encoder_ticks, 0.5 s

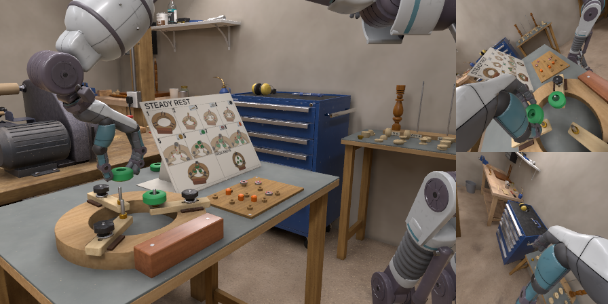R joints 113 22 -60 113 67 -115 78, 599 54 573, 0 0 -100, 100 0 0, 119, tips 21 -14 152, 30 130 154, 6 130 155. L joints 12 107 -115 70 49 85 8, -84 871 136, 1 0 -100, -77 64 -1, 46, tips 22 -24 153, 34 -90 155, 9 -90 154. Torso joints 516. Base. Camera -887 663 373, 97 -5 -24, -5 -100 0
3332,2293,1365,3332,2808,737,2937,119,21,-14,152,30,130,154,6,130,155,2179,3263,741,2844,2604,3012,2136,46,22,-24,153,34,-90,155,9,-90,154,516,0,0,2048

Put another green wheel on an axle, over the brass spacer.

3332,2293,1364,3332,2808,737,2937,119,21,-14,152,30,130,154,6,130,155,2182,3244,731,2824,2616,3013,2134,31,23,-41,150,33,-81,153,9,-82,152,516,0,0,2048
